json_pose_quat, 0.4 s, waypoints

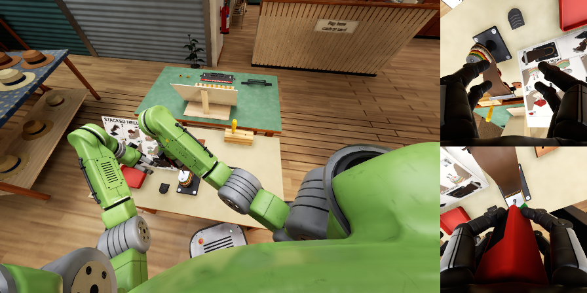R 429 74 290, 1 1 -100, -73 -68 -1, 20, tips 19 -18 146, 18 18 145, -18 18 145, -18 -18 145. L 474 211 259, 9 -27 -96, 77 63 -10, 71, tips 18 44 146, 18 -44 146, -18 -44 147, -18 44 146. Base. Camera 97 -19 854, 52 -16 -84, -28 -96 0
{"right": {"position": [0.429, 0.074, 0.290], "rotation": [0.006, -0.917, 0.398, -0.004], "gripper": 0.020, "thumb": [0.019, -0.018, 0.146], "index": [0.018, 0.018, 0.145], "middle": [-0.018, 0.018, 0.145], "ring": [-0.018, -0.018, 0.145]}, "left": {"position": [0.474, 0.211, 0.259], "rotation": [0.099, 0.419, 0.897, -0.102], "gripper": 0.071, "thumb": [0.018, 0.044, 0.146], "index": [0.018, -0.044, 0.146], "middle": [-0.018, -0.044, 0.147], "ring": [-0.018, 0.044, 0.146]}, "base": [0.000, 0.000, 0.000]}

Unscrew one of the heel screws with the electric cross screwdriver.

{"right": {"position": [0.428, 0.073, 0.281], "rotation": [0.002, -0.918, 0.397, -0.003], "gripper": 0.005, "thumb": [0.019, 0.004, 0.136], "index": [0.018, -0.014, 0.129], "middle": [-0.015, -0.014, 0.128], "ring": [-0.018, 0.014, 0.129]}, "left": {"position": [0.471, 0.226, 0.231], "rotation": [0.042, 0.309, 0.949, -0.044], "gripper": 0.072, "index": [0.018, -0.043, 0.147], "middle": [-0.018, -0.043, 0.147], "ring": [-0.018, 0.044, 0.147]}}
